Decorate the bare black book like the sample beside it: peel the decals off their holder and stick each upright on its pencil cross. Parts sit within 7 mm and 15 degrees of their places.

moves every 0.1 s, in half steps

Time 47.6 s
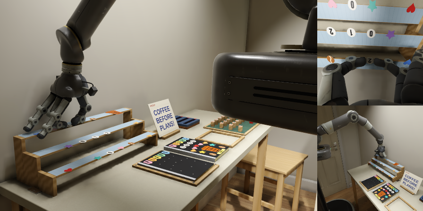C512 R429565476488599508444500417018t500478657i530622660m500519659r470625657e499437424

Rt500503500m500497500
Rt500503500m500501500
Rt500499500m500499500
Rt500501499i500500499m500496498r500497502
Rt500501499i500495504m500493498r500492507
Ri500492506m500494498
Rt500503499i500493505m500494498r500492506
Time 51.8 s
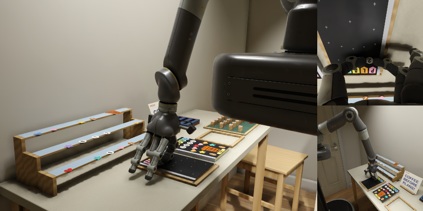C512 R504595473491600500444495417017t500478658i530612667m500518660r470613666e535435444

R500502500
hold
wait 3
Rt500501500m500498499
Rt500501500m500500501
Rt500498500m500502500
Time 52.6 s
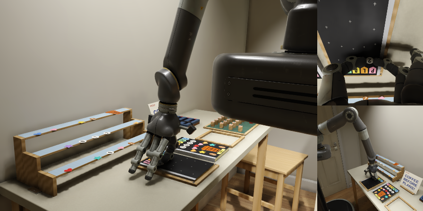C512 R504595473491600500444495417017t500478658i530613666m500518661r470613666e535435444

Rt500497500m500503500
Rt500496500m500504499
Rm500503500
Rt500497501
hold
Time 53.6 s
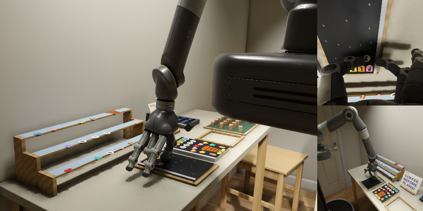C512 R501593470492600495445492417026t500474658i530617663m500523661r470617664e535434444

R489512489i500508494r500508493
R497514497i500506495r500506495
R501510502
R500510500
R499508498
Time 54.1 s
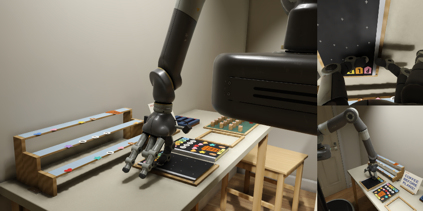C512 R501595470493600495445492417023t500477656i530624657m500523661r470624657e534436444

hold
Rt500498502
Rt500498503
R498494496
R497474497501500502500t500497503
R478456499503502503500t500499501
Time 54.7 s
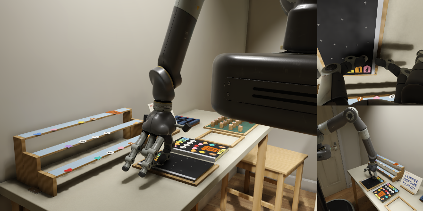C512 R500593469493600495445492417025t500475659i530624657m500523661r470624657e534434443

R447442499505502502500
R419448498507500501500t500501499
R404462500507500501500
R402478499507500501500
R404488500508500503500
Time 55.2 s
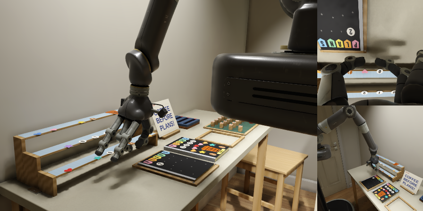C512 R479581470491600501444496417025t500475658i530624657m500523661r470624657e522427434

R414500498508500503500e441512473
R432514499508500503500e446520480
R456524499e463522490
R483524501503500503500
R500518500503500503500
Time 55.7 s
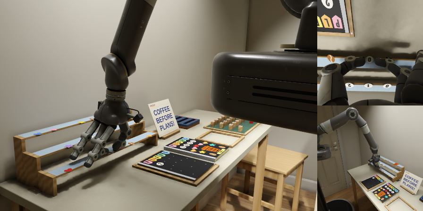C512 R463585470489599507444499417025t500475658i530624657m500523661r470624657e510432430

R502508499
hold
hold
Rt500504500m500495500
hold
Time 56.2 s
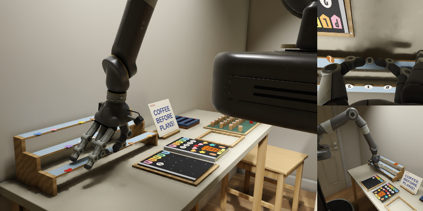C512 R463585470488599508444500417023t500476658i530624657m500522660r470624657e510433430

hold
Rt500503500m500497500
Rt500499500m500499500
Rt500500499i500497502m500497498r500498502
Rt500502498i500493506m500494497r500493506
Rt500502499i500492506m500495498
Rt500503499i500492506m500495498r500492506
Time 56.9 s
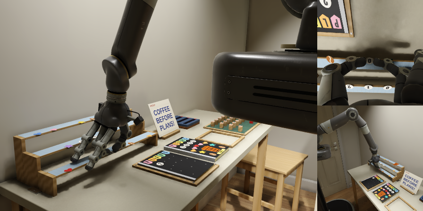C512 R463586470488599508444500417017t500478657i530619662m500518659r470619662e510433430

Ri500492506r500492506
R500502500i500492505r500492506
R500500500i500492505r500492505
R501498502i500492505r500492505
R503496501t500504499i500492505m500494498r500492505
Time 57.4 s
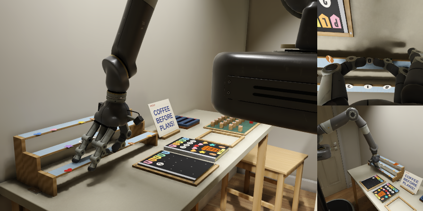C512 R463585469488599507444499417017t500478657i530607669m500518659r470612667e510432430

R503494501i500492504r500492505
R500492500t500503499i500492504m500495499r500492505
R500488500i500495503m500496499r500492505
R500484500i500500501r500493504
R502486499t500502499i500505498m500498499r500499501
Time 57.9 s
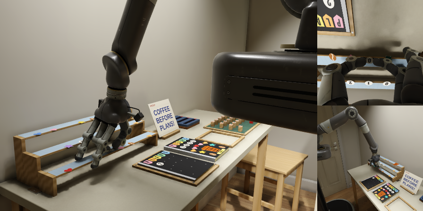C512 R463582470488599508444500417017t500478658i530598675m500517660r470602673e511430429

Ri500508496r500504498
Ri500508495r500506496
Ri500506496m500497499r500506496
hold
R507494501i500503498r500503498
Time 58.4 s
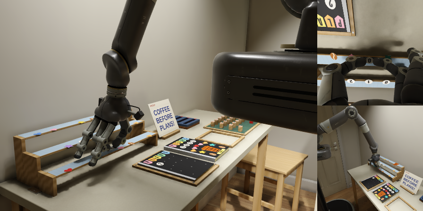C512 R463582470488599508444500417017t500478658i530608669m500517660r470608669e511430429

R519482505499500498500
R541480511497500499500
R569488514496500500500
R586500518
R591508520497500499500
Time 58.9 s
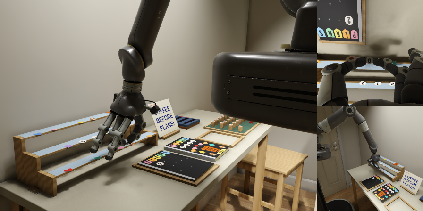C512 R478578472489599506444499417017t500478658i530609668m500517660r470609668e522425433

R590518518495500498500
R588524519495500498500i500501499r500501499
R586532518495500498500
R576538515i500502499r500502499
R560542513497500499500t500502500r500502499
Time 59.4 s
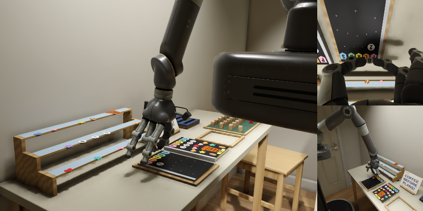C512 R502586477490599502444496417017t500478658i530610667m500517660r470610668e537429441

R541544509497500497500
R522540506497500497500i500501500
R507530501
R500516500500500500500
R500506500
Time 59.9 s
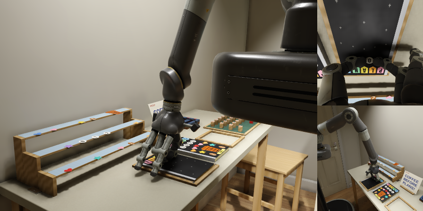C512 R507595478491600499444495417017t500478658i530613667m500518660r470612667e540437446

Ri500501499r500501499
hold
hold
Rt500501500m500498499
Rt500499500i500499501m500499500r500499501
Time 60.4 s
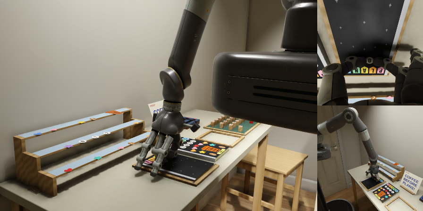C512 R507595478491600500444495417017t500478658i530614666m500518661r470612666e540437446

Rt500498500m500502500
Rt500497500m500503500
Rt500496500m500504500
hold
Rt500497501
Rt500497501
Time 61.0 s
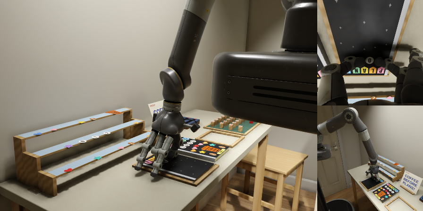C512 R507595478491600500444495417023t500475657i530613667m500522661r470611667e540437446

R500496500
R500490500t500497501
R495488493496500500500t500500501i500503497m500501500r500504497
R483494481490500498500t500502500i500508494r500508494
R481502482492500497500i500510492r500510492
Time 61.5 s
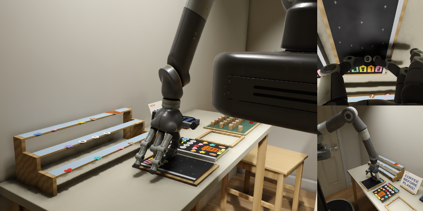C512 R506593476492600496444492417026t500474658i530615665m500522661r470614665e540436446

R490512491495500498500i500508493m500500499r500509493
R499514498i500504496r500506495
R502512499i500505496r500504497
Ri500505496
hold
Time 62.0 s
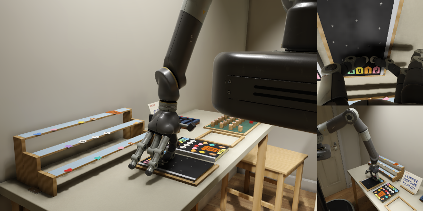C512 R505595475493600494444491417023t500476656i530621660m500522660r470625657e539438446

Ri500503497
Rt500498502
Rt500498503
R498498496500500500500
R495480498e495482489
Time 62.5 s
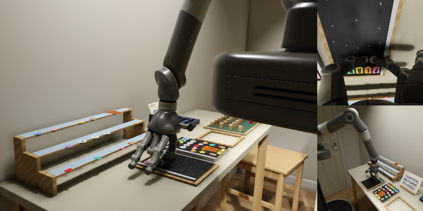C512 R505595475493600495444492417023t500476657i530624657m500522660r470625657e538437446

R478460505503500501500t500498502e490470482
R454444513503500503500t500499500e484466478
R434440519503500503500t500501499
R425446523505500502500
R423450524505500502500
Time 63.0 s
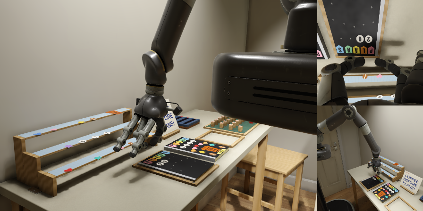C512 R491581479491600498444494417024t500475658i530624657m500522660r470625657e533429440

R421452523505500502500
R419456524507500501500
R417462525507500501500
R417470525505500502500
R419482524505500502500
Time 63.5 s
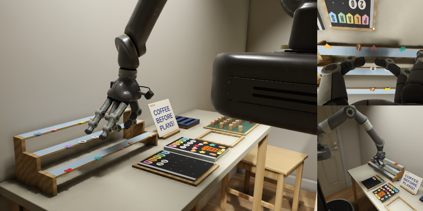C512 R468570486490599504444497417024t500475658i530624657m500522660r470625657e522429435

R433502522505500502500
R454526513505500502500
R476536506
R493530503503500503500
R500518500
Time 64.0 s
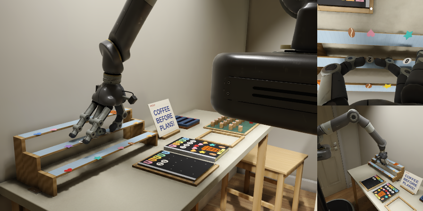C512 R457575490489599507444499417024t500475658i530624657m500522660r470625657e515437436

hold
hold
hold
Rt500504501m500496501
hold
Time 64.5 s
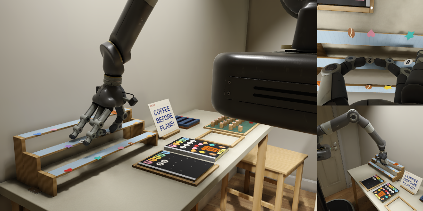C512 R457575490488599508444500417021t500477658i530624657m500521660r470625657e515437436

Rm500496500
Rt500504500m500497500
Rt500500499i500499501m500498499r500499501
Rt500502498i500493506m500495497r500495505
Rm500494497r500493506
Rt500503499i500492506r500492507
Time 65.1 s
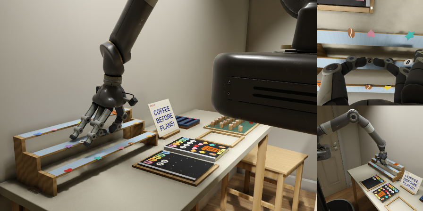C512 R457575490488599508444500417017t500478657i530620661m500518659r470620661e515437436

Ri500492506r500490507
R500500500i500492506r500493505
R500498500i500492505m500494498r500493505
R503498501i500492505r500492505
R502494499i500492505m500495499r500492505
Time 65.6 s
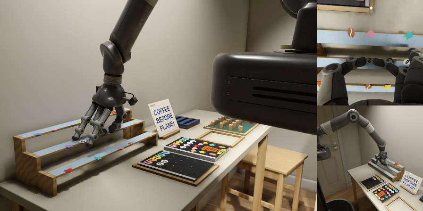C512 R457575490488599507444499417017t500478658i530608669m500518660r470612667e515436436

R502492499i500492505m500496499r500495504
R500488500r500495503
R500484500i500497501m500496498
R500486500t500502499i500502498m500497498r500502499
Ri500506496r500503498
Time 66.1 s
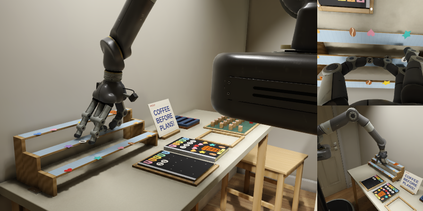C512 R457572490488599508444500417017t500478658i530601673m500518660r470606671e516434435

Ri500507496r500504497
Ri500506497r500506496
Ri500504498r500503498
R504490500
R514476498499500498500i500502499r500502498
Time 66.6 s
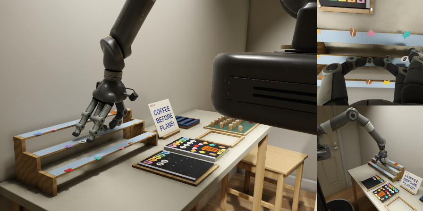C512 R458571490488599508444500417017t500478658i530609669m500518660r470611668e516433435

R538476497r500502498
R569490494497500499500r500501499
R590506492496500500500r500498501
R595520492496500500500
R592532491
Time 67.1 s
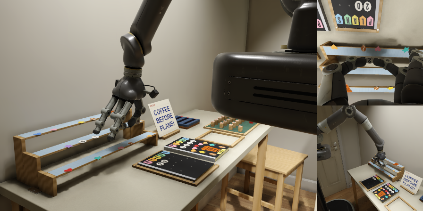C512 R477570488489599505444498417017t500478658i530611668m500518660r470611667e527426436

R588540493497500497500
R586544493495500498500
R586546492495500498500t500501499i500501499m500498499r500501500
R581550491r500501499
R573552493497500499500
